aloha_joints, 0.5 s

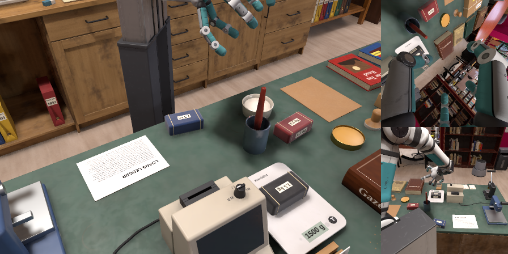R joints 80 17 116 67 53 -94, 330 -482 373, 76 -10 -64, 53 -48 70, 97, tips 0 -51 146, 76 -25 147, 34 48 146, -35 48 147, -76 -25 146. Torso joints 787. Camera 374 -1124 629, -19 73 -65, 97 24 -1
[1.398, 0.299, 2.018, 1.162, 0.924, -1.643, 0.61, 0.000, -0.051, 0.146, 0.076, -0.025, 0.147, 0.034, 0.048, 0.146, -0.035, 0.048, 0.147, -0.076, -0.025, 0.146, 0.787]

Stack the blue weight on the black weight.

[1.487, 0.311, 2.184, 1.046, 0.706, -1.564, 0.62, 0.000, -0.052, 0.147, 0.076, -0.025, 0.147, 0.034, 0.048, 0.146, -0.034, 0.048, 0.147, -0.075, -0.024, 0.146, 0.787]
